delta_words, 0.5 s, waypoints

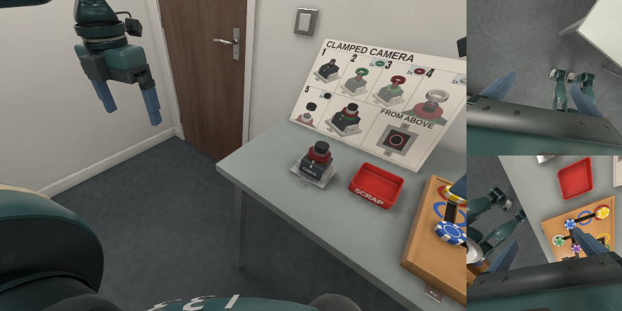R 326 191 197, 0 100 0, 78 0 62, 110. L -204 204 368, 0 100 0, 91 0 -42, 110. Base. Head 25 41. Camera 1277, 0 66 75, 100 0 0

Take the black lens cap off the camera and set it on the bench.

R right 0 tipaway 0 L right 0 tipaway 0 B517466666
